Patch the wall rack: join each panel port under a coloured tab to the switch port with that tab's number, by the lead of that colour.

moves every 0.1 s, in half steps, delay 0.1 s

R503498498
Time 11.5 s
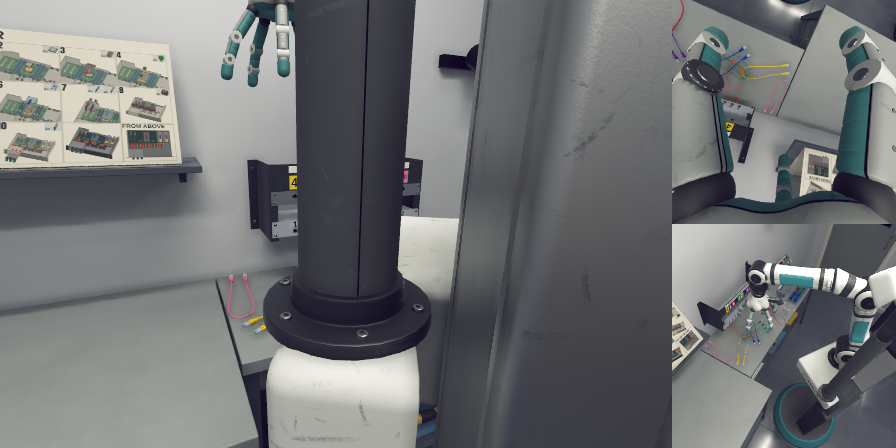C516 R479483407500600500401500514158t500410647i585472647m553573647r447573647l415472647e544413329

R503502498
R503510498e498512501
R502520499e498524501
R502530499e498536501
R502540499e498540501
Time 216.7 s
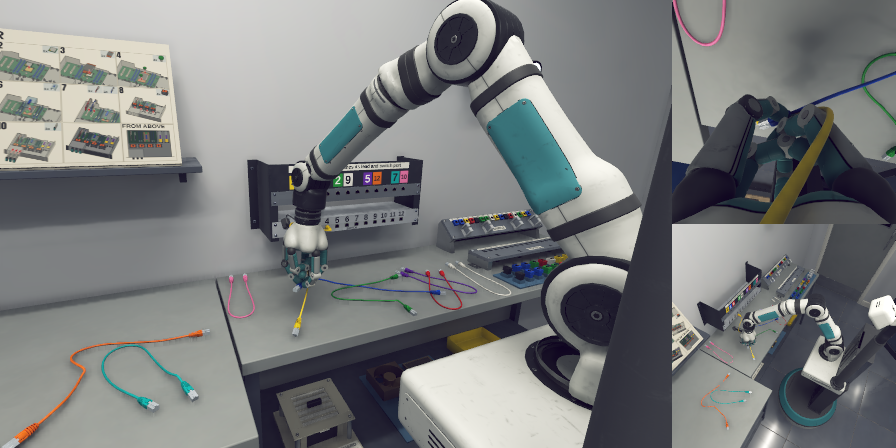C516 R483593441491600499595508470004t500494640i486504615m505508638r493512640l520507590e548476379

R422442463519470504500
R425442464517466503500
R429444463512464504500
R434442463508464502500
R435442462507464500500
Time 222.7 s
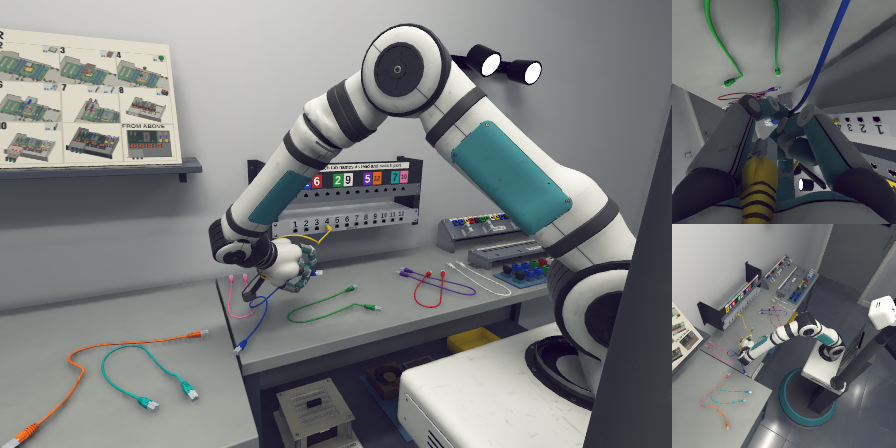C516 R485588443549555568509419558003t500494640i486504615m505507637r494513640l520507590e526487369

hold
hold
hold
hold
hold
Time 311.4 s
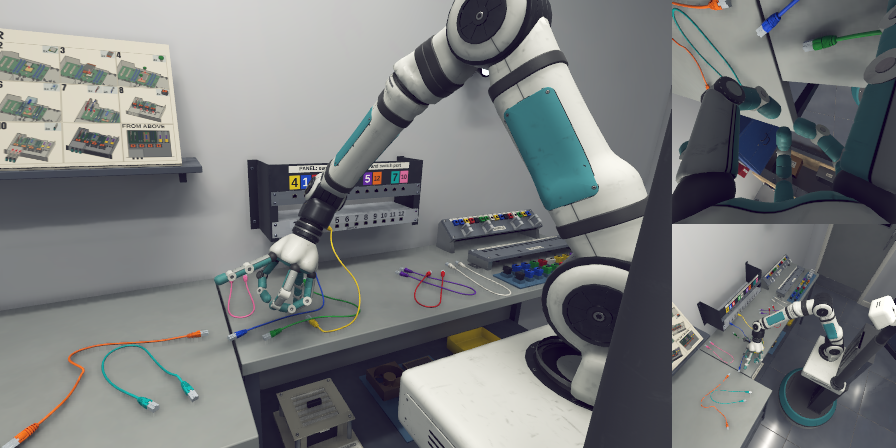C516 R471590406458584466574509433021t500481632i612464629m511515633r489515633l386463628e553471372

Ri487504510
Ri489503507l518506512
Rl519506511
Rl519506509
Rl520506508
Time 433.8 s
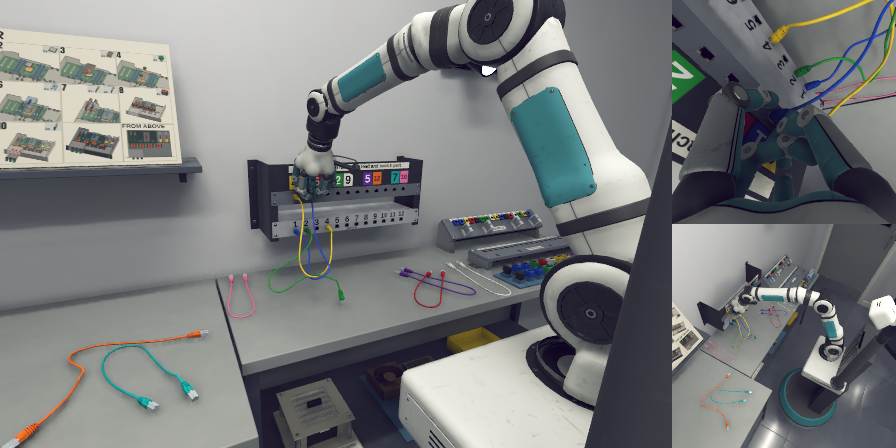C516 R485548481482588543408501461017t500477645i486505615m506505641r489515649l520507590e558471375

hold
R502498499r501499499
R504492495497500499500m503508505r499499500
R508484490r498501501
R509476484497500499500t500501499
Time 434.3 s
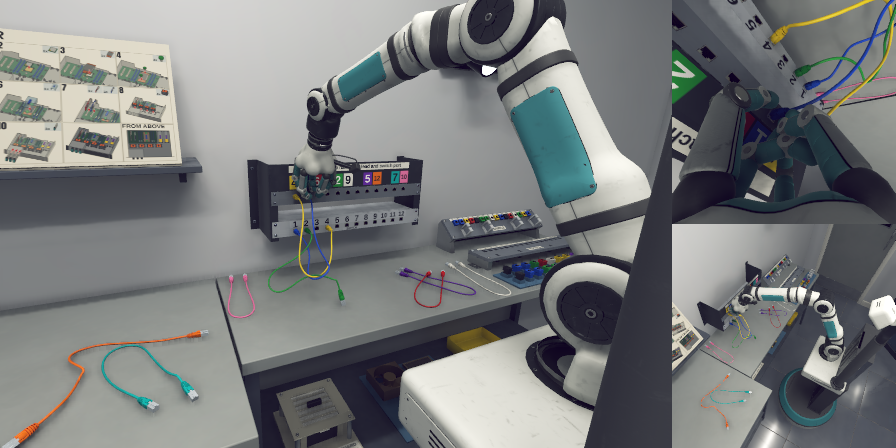C516 R485547480482589543408501461015t500477646i486505615m507506642r493512646l520507590e558471375

R515472480496500498500r499501500
R530474470493500497500t500501499
R546478461493498497500
R560484452493498497500
R566488448492498498500
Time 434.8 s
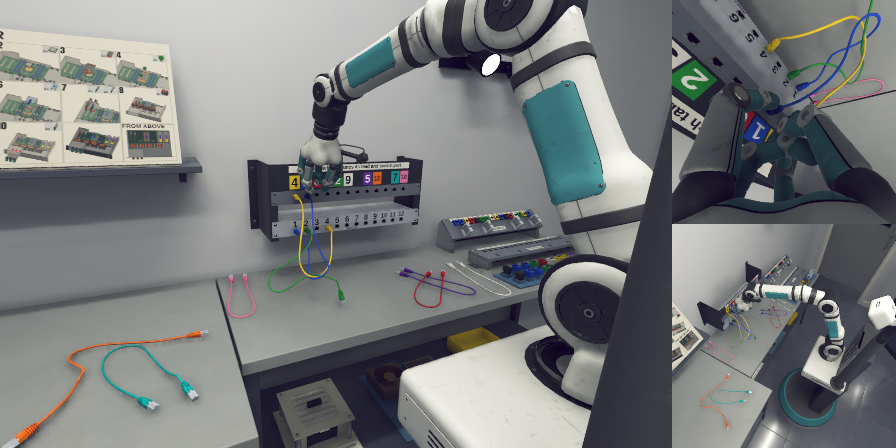C516 R491542474484591539408501460019t500478644i486505615m510513646r491513647l520507590e562467370

R569490446492498498500
R571492447493500497500
R568492447492500496500
R569490448491498497500
R569490448491498497500
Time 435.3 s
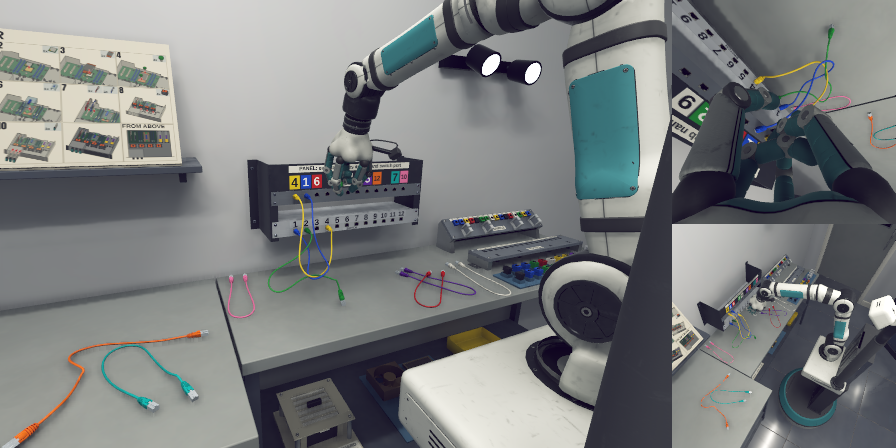C516 R508539460486593533409500459019t500478644i486505615m510513646r491513647l520507590e574462356

R564492452493498497500
R541494468496500498500
hold
hold
hold
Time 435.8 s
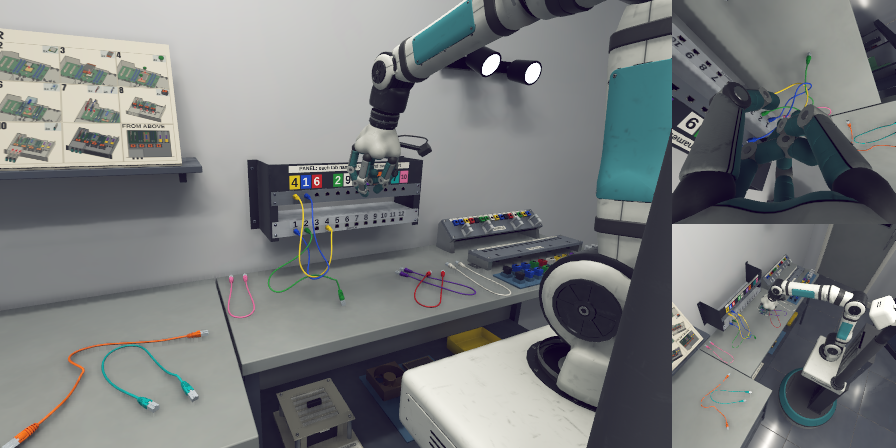C516 R521538450487595528409500458019t500478644i486505615m510513646r491513647l520507590e581461347

hold
hold
R537508511497512502500t500513488i536488531m496494487r503495489l467489550
R569520523495526503500t500510489i597468533m497497487r502497487l406469561
R582524529495532503500t500503491i617463513m502503492r498503492l370457534
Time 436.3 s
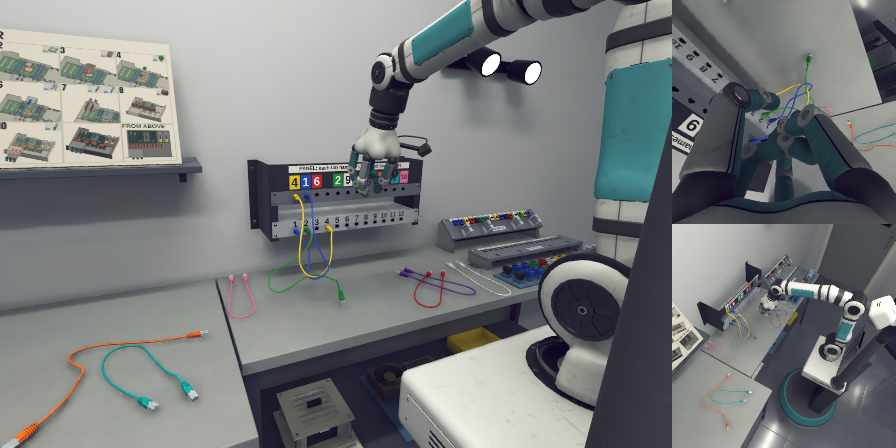C516 R521538451487595528409500459019t500479644i486505616m509513646r491513646l520507591e581461347

R581524527495534503500t500495496m503504494r496506495
R580526528495534503500i546486481r496505497
R576530530496532505500i517494489m502503498r498503497
R570536535496532505500i510496492l492497493
R563542539497532502500l496499496
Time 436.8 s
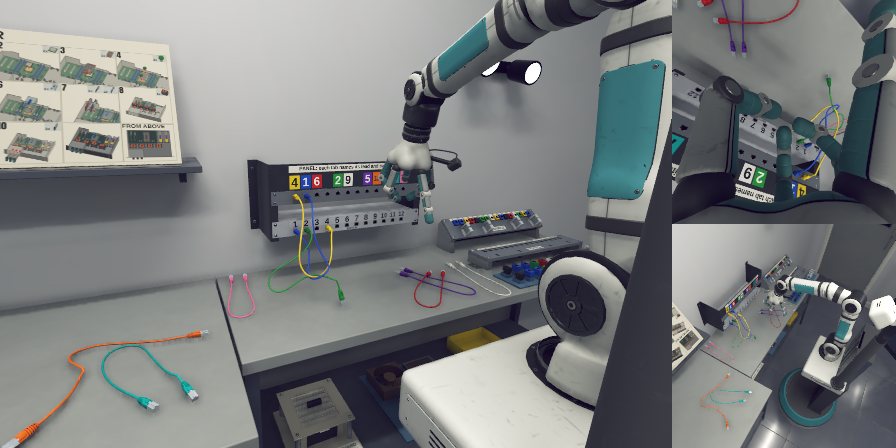C516 R544546459492596526401494491020t500482633i606466635m510515633r489515633l391465633e581461350

R555552542496532501500
R549560547495532503500i503499497
R544564550495532503500
R541564550495530503500i503499497
R540564548495530503500
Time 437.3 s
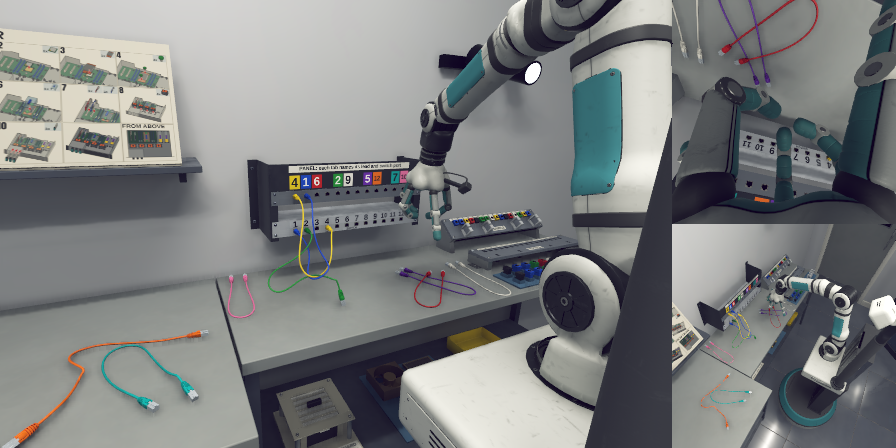C516 R558561472496597523403491521021t500481633i611464631m511515633r489515632l388464629e579463364

R541564550495530503500
R541564550496530505500
R537560545498528504500
R524536528499518503500
R508510509
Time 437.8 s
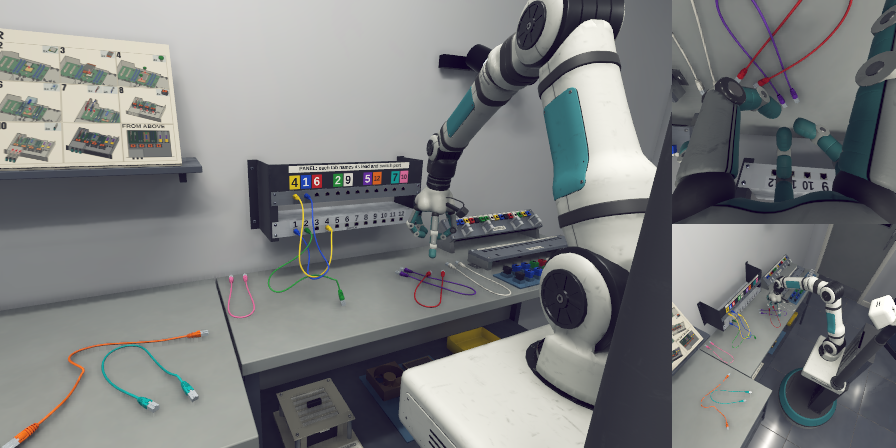C516 R567577484498598519411489545021t500481633i612463630m511515633r489515632l388464629e579470383

hold
hold
hold
R502500499
hold
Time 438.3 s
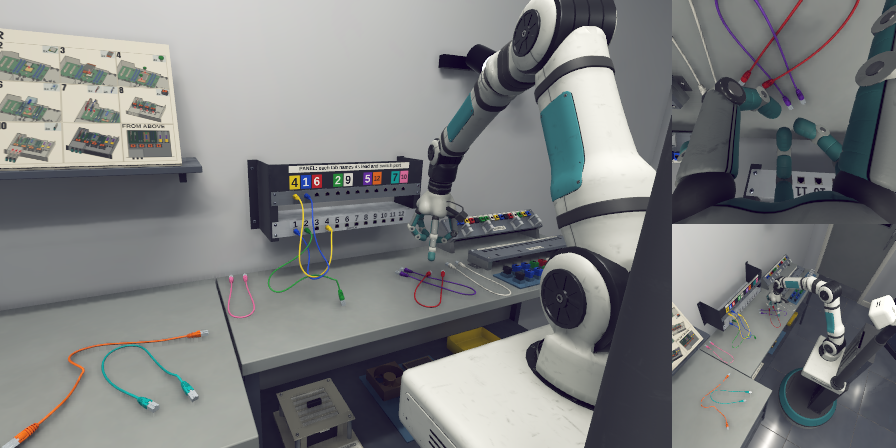C516 R569580486498598519414489549021t500481633i612463630m511515633r489515632l388464629e579471384

R501500497
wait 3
Ri503499497l505502504
Ri493502506l518506513
hold
Rl518506511
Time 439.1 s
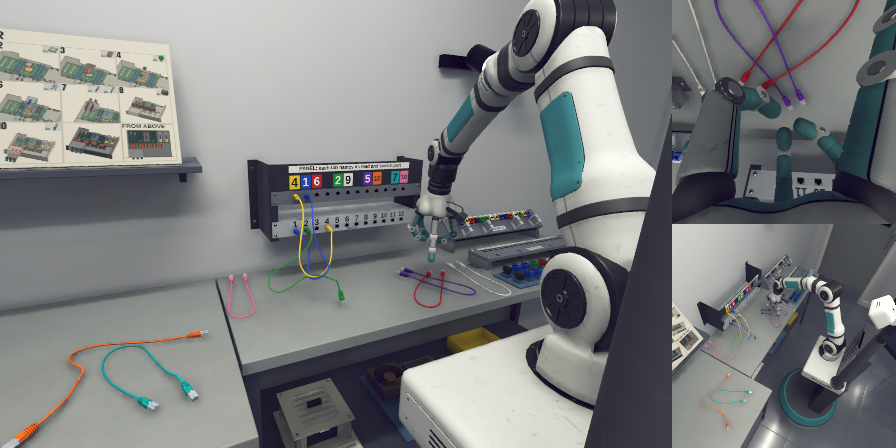C516 R569580486498598519414489549021t500481633i611464631m511515633r489515632l393465633e579471384

Rl519506509
Ri501500499l520506508
Rl520506507
Rl520506505
Rl520507504
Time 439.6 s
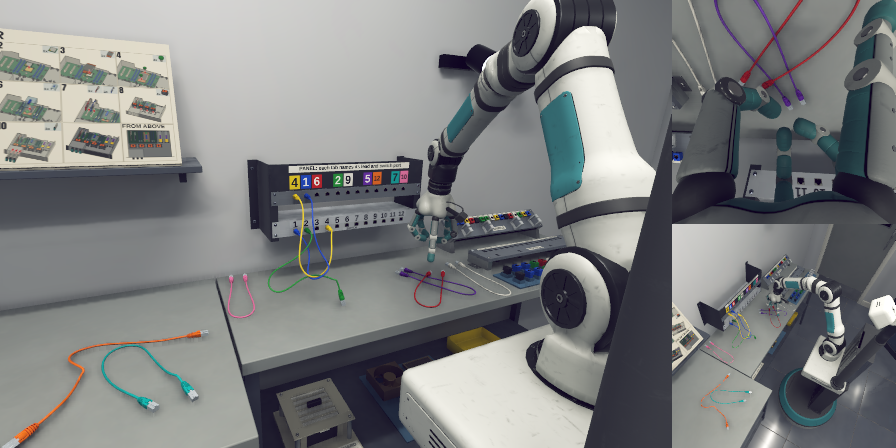C516 R569580486498598519414489549021t500481633i603466638m511515633r489515632l419474648e579471384

Ri504499497l520507502
Rl520507501
Rl520507499
Ri502500499l520506498
Rl520506496
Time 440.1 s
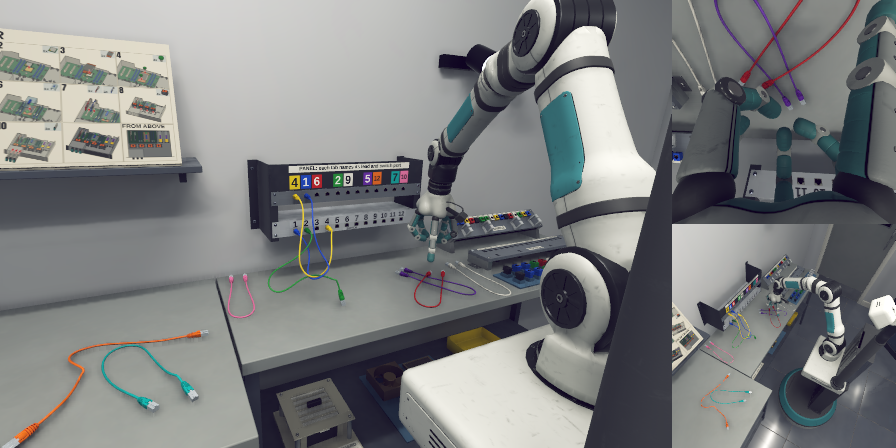C516 R569580486498598519414489549021t500481633i604466637m511515633r489515632l452485652e579471384

Ri499500500l519506495
Ri498500501l519506494
Ri496501502l518506492
Ri494502503l517506491
Ri494502503l517505490
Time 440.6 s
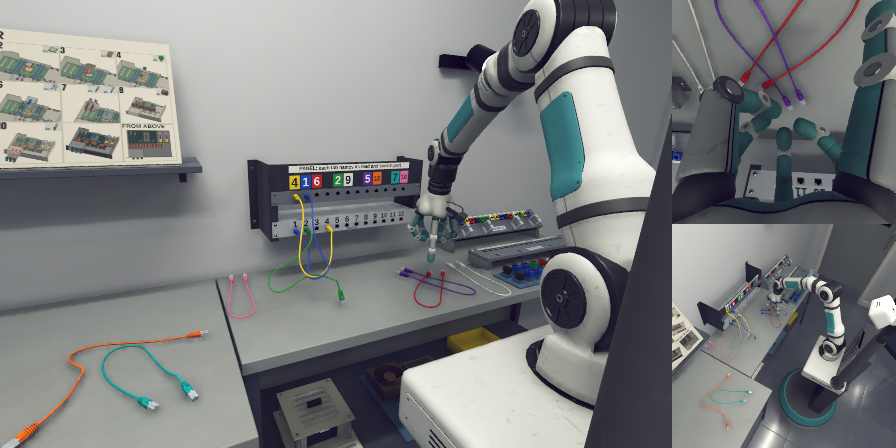C516 R569580486498598519414489549021t500482633i602467638m511515633r489515632l480494645e579471384

Ri495502502l516505489
Ri489504506l515505488
Ri486505506l514505487
Ri480506508l513504486
Ri480506507l512504485
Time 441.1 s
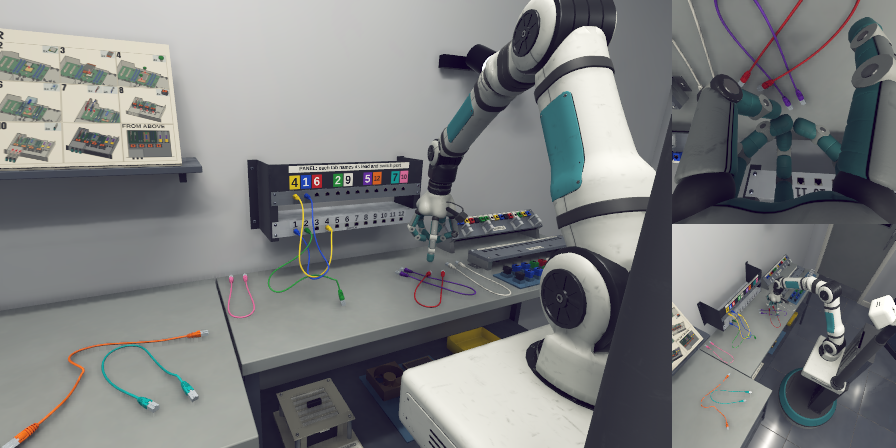C516 R569580486498598519414489549021t500482633i589471644m511515633r489515632l504501629e579471384

Ri480506505l511504485
Ri480507503l509503484
Ri479507502l507502486
Ri480507500l504501489
Ri480507499l501501491
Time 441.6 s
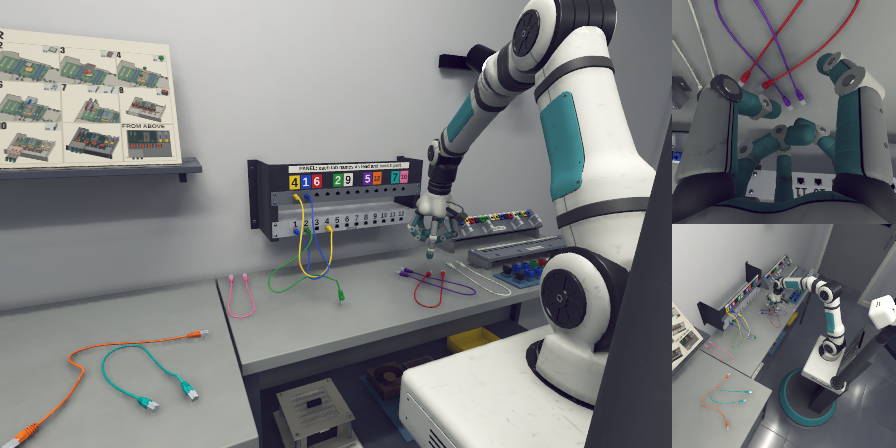C516 R569580486498598519414489549021t500482633i559481652m511516633r489515632l519506606e579471384

Ri480506497l500500493
Ri480506496l499500493
Ri481506495l499500495
Ri481506493
R497504507501502497500i482506492
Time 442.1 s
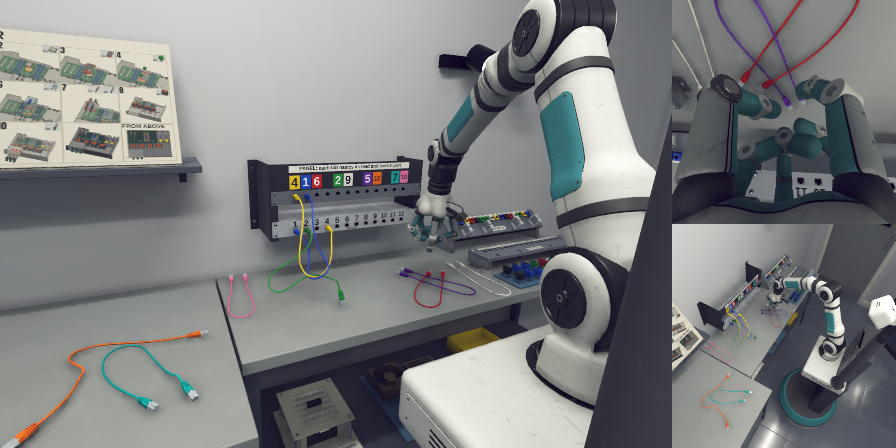C516 R569580486498598519414489549021t500482633i530490648m511516633r489515632l520507595e579471384

R491514526498504494500i483506491
R485524539499506491500i484505490
R485528542500506493500i485505489
R485526539500506493500i485505488
R486524541499508491500i486504487
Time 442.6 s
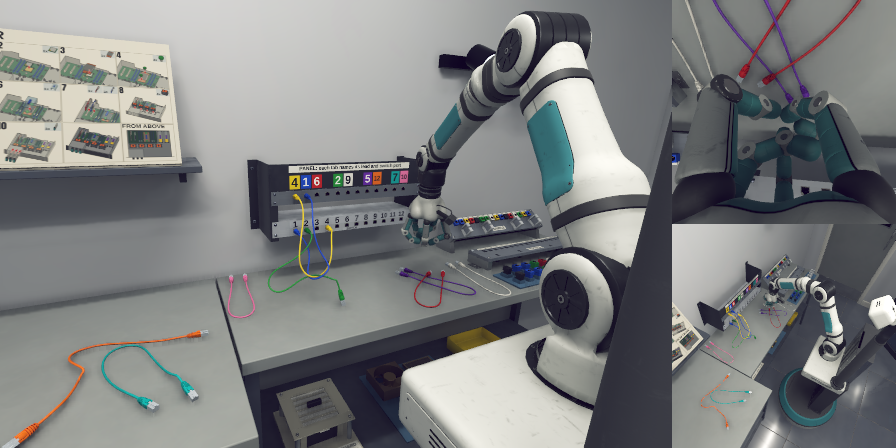C516 R567584492503598518415493552021t500482633i507498637m511516633r489515632l520507593e576476392

R485526542499508491500i487504486
R484526540500506493500i489504485
R489520529501504494500i490504485
R496508512t500499499i492503487
hold
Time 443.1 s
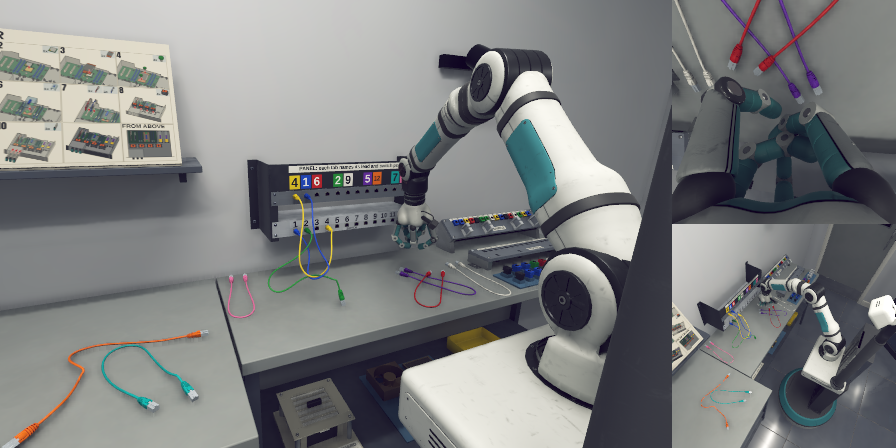C516 R562592504512598516418500558021t500482633i488504617m511516633r489516632l520507592e572486403

hold
R502498499
hold
hold
hold
R517516496497506502500
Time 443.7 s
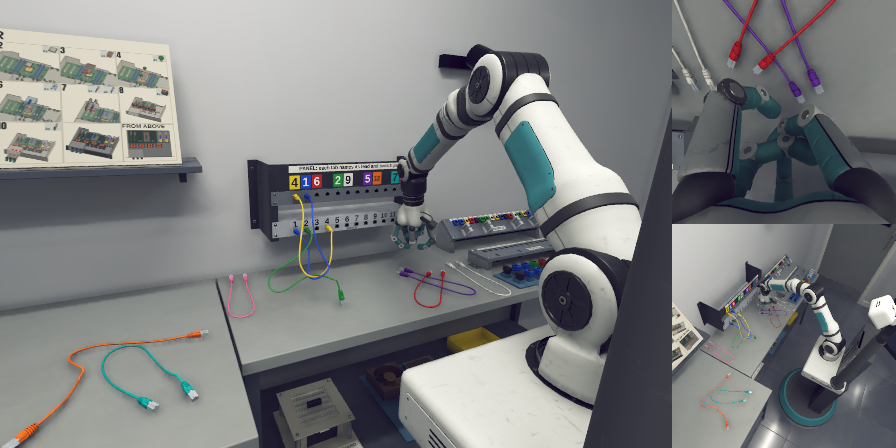C516 R562592504512598517418500558022t500481632i486505615m511516633r489516632l520507590e572486403

R533534495493510504500
R540542495492510506500
R540540495494510506500
R536540493494510506500
R532536493493508504500
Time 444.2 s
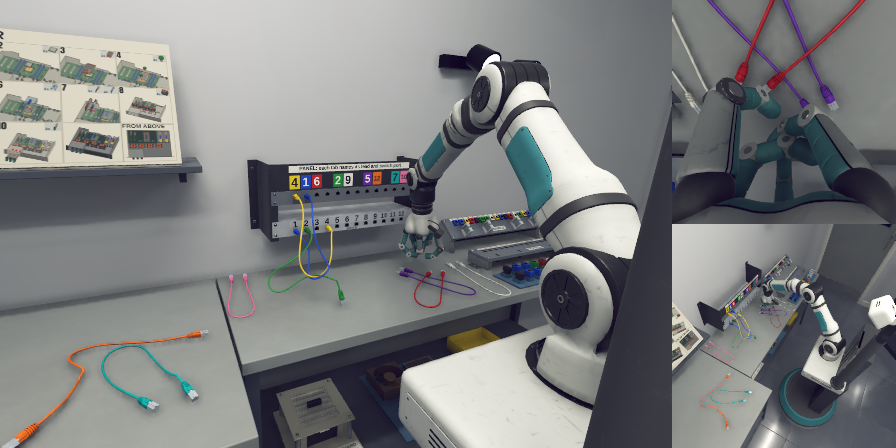C516 R568599504510599512422501563022t500481632i486505615m511516633r489516632l520507590e575490407

R522532497495506503500
R514530500
R506526501
R502520499
R502514499
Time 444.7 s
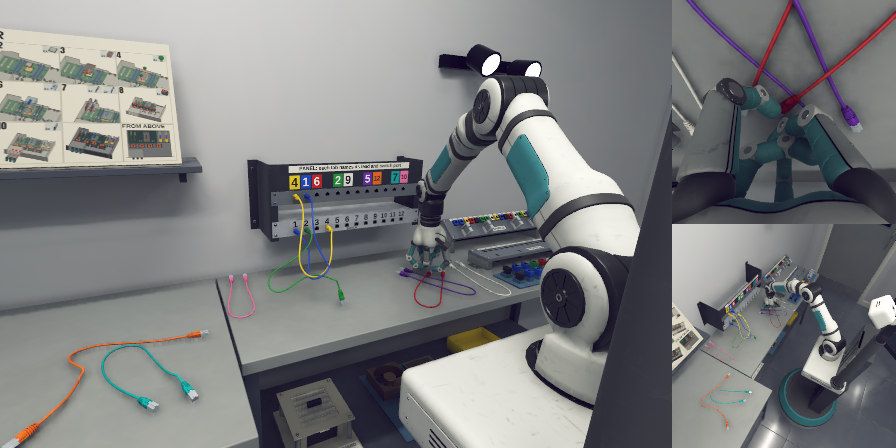C516 R575610503507599507426501567022t500481632i486505615m511516633r489516632l520507590e577494412

R502512499
R502510499
R501508497
R501504497
hold
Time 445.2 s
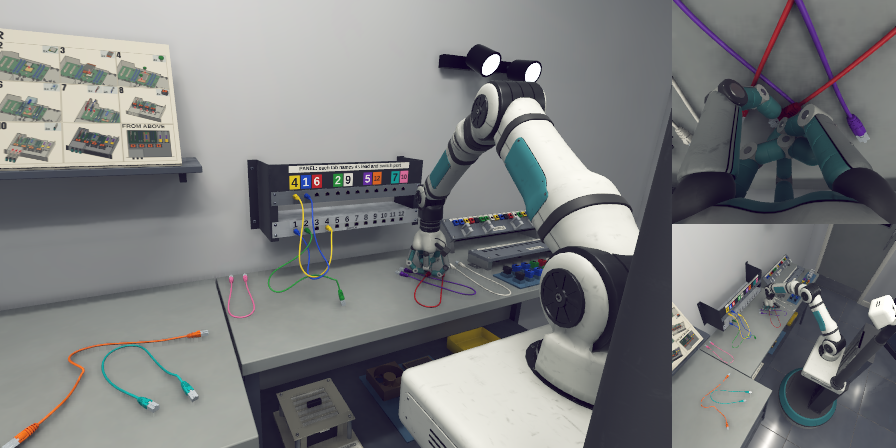C516 R575613503508599507426501567022t500481632i486505615m511516633r489516632l520507590e577496413

hold
Rt500509502m495493501r505493501
Rt500515503
Rt500520494m495493501r505493501
Rt500524481m495492498r505493500
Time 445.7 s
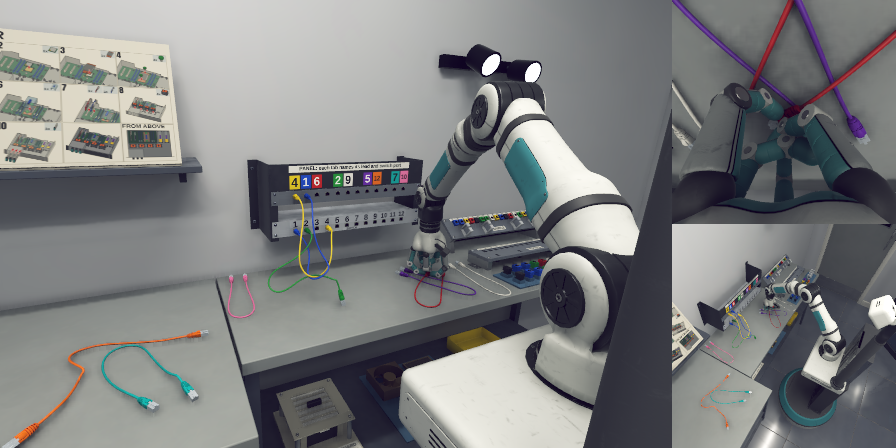C516 R575614503508599507426501567012t500487635i486505615m508512634r492513634l520507590e577496413

Rt500525481m495490497r505490496
Rt500524481m497487496r505488495
Rt500524480m498486495r505486493
Rt500524480
hold
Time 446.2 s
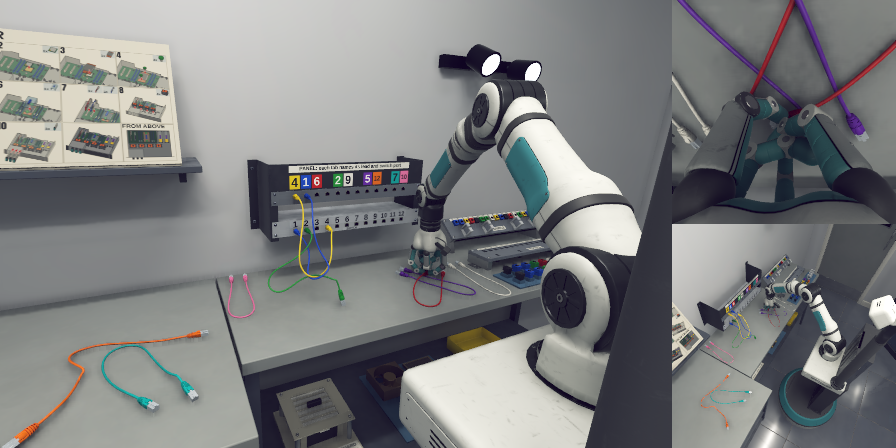C516 R575612503507599508426500567011t500494637i486505615m507516639r491516640l520507590e577495413

Rt500524479m497485493r505485491
hold
hold
R498506501
R497504502498500501500t500519484m498489496
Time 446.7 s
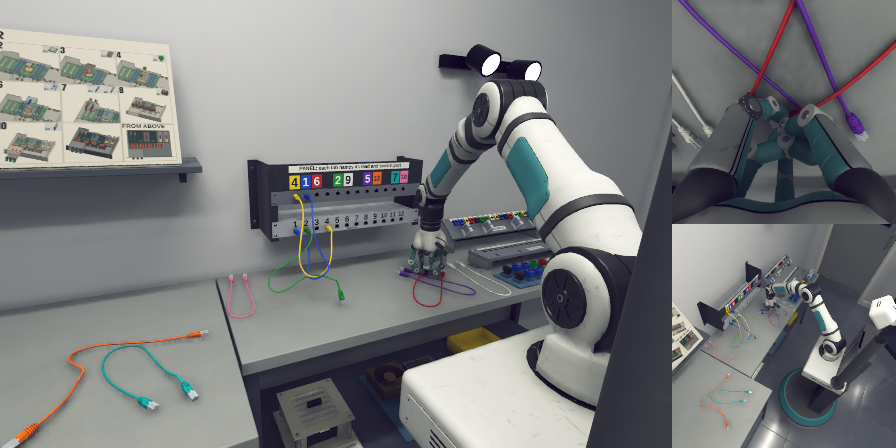C516 R575612503507599508426500567012t500495638i486505615m507516640r491516640l520507590e577495413

R497496502
R497488499m498489495
R499480498m497488494
R501476497
R502484496
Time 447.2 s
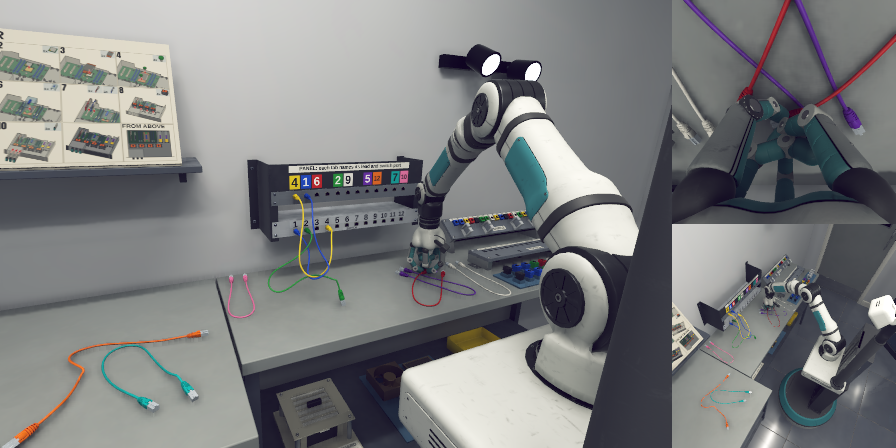C516 R574610504507599507426500567012t500495639i486505615m508517641r491516640l520507590e577495412

hold
hold
hold
R483496497500486500500
R467492494500472500500
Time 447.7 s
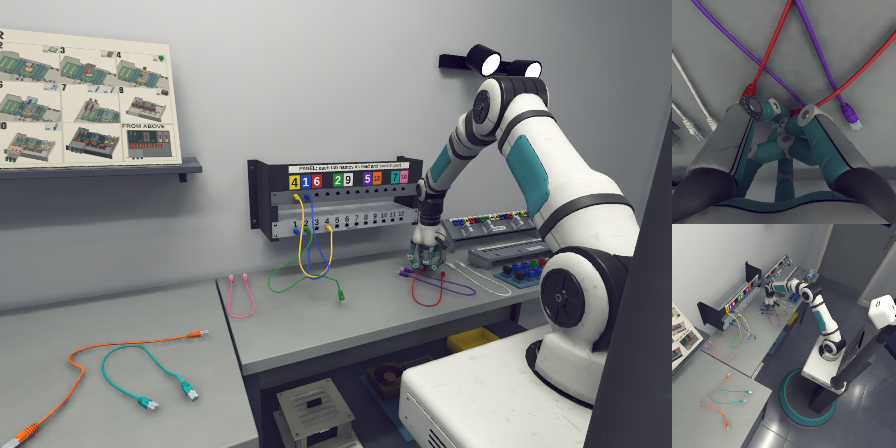C516 R574609503507600507426500567012t500496639i486505615m508518642r491517641l520507590e577494411

R458490492502466499500
R460490491502464499500
R459490494501464502500
R461492493499464503500
R463492491500466500500
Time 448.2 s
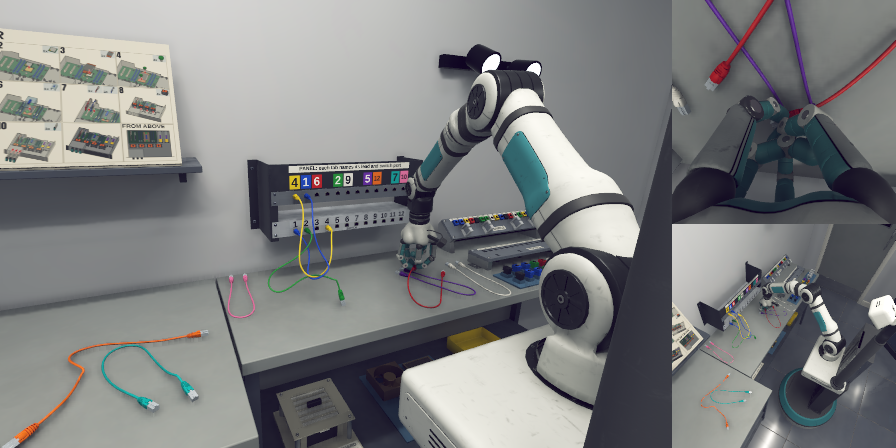C516 R564607502505599510409500542013t500495639i486505615m508518642r491516641l520507590e574492409

R460492491500466500500
R462492490498464501500
R462494487498464501500
R462494487500466500500
R462496487498466501500
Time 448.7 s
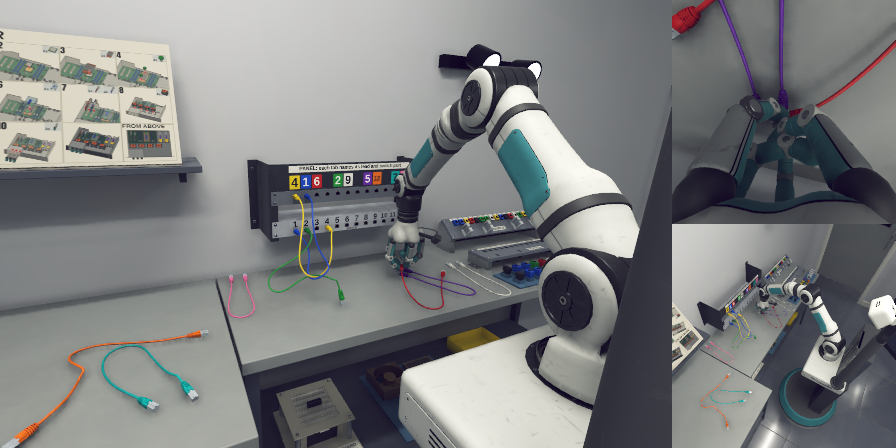C516 R553605500501600510401500510012t500496639i486505615m508518642r491517641l520507590e570490408

R462496487498466501500
R463496484497464499500
R464496483497464499500
R463496484497466499500
R464498483497466499500
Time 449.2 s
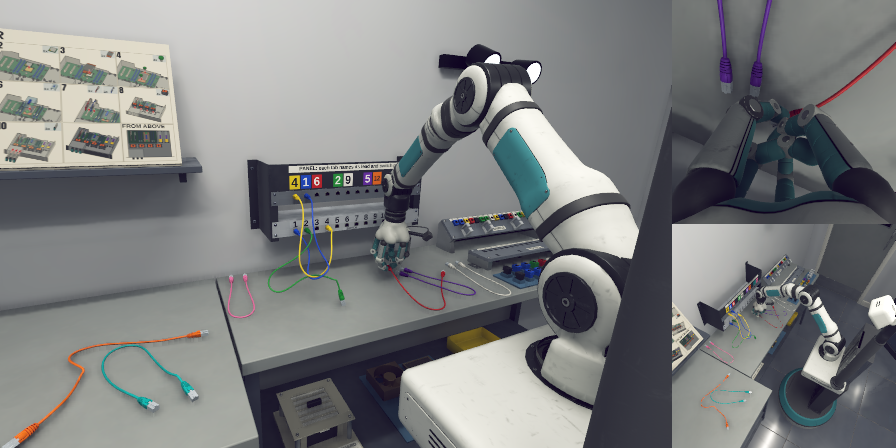C516 R543605496499600508403500478012t500496639i486505615m508518642r491517641l520507590e566490406

R464500483497466499500
R465504485498468501500
R469510487498472501500
R482518491499480498500
R494524494
